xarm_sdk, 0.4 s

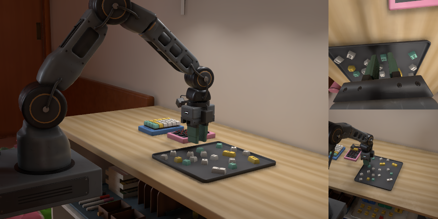R 509 -92 46, 0 0 -100, 99 12 0, 24. Base. Camera -307 -1103 407, 55 81 -21, 83 -56 2
arm.set_servo_cartesian([509.1, -91.9, 45.9, 179.8, 0.0, 96.9])
arm.set_gripper_position(217)
base.move(0.0, 0.0, 0.0)

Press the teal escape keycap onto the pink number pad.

arm.set_servo_cartesian([507.8, -93.7, 39.6, 180.0, -0.1, 98.3])
